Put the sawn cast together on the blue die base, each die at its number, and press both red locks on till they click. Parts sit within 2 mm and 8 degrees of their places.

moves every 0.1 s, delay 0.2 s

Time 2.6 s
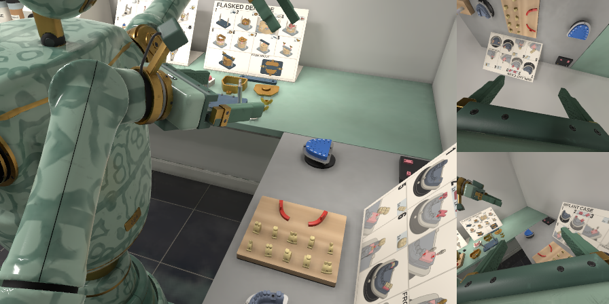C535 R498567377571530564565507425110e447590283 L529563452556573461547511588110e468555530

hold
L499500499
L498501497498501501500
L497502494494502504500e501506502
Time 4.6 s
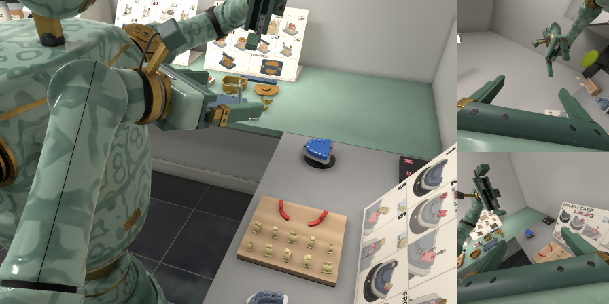C535 R499567377571530564565507425110e447589283 L512544410486483402464593489110e492585522

L513497454496508552500e532499470
L513513447504507552500e531494467
L509529443511505550500
L504545441518503548500
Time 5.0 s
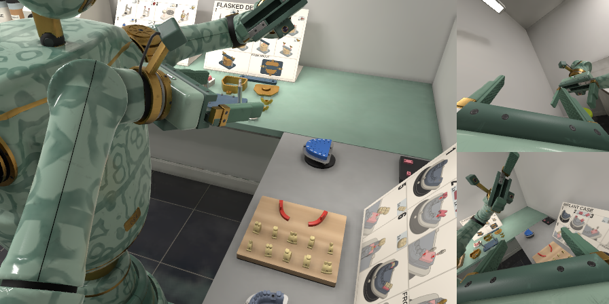C535 R499567377571530564565507425110e447589283 L518544388497469405407535492110e506584510

L498560444525500545500e522476465
L492574452531497541500e518472465
L487583463535495535500e514466465
L489575476535493527500
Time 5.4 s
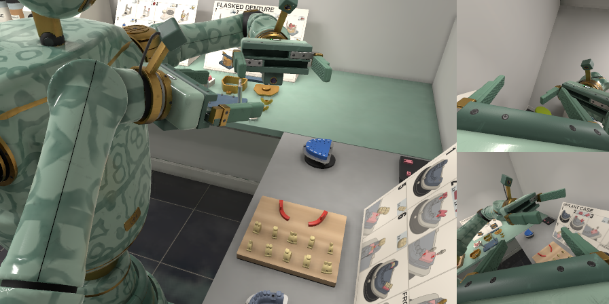C535 R499567377571530564565507425110e447589283 L517570366507505400404475492110e515576495

L493560488533491520500
L498547498531490515500e497449472
L503540507529488511500e491446473
L509533514527485508500e486448475
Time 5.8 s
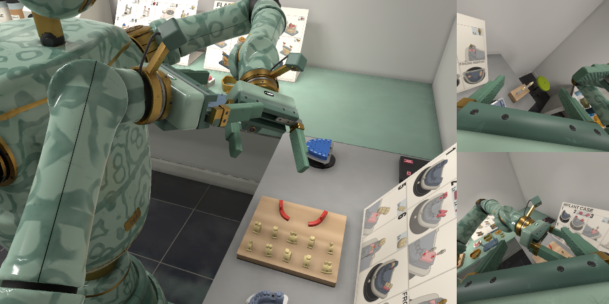C535 R499567377571530564565507425110e447590283 L515594362511550414417458465110e518559482

L513527520525484506500e484455478
L515522525523484504500e482460481
L516515527520484502500e481464483
L515510527517484501500e481468485
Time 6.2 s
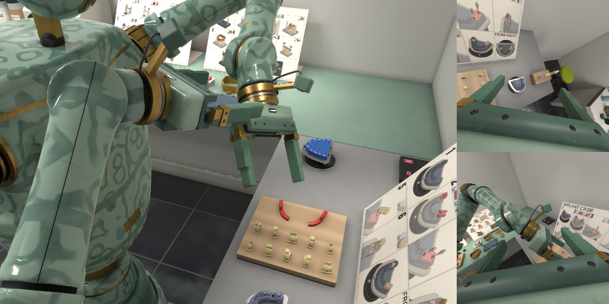C535 R499567377571530564565507425110e447590283 L519604370521574436429466438110e511540473

L514505525515485501500e482473487
L513502523512487500500e483478489
L510500519509489500500e486483492
L507499515507491500500e489487494
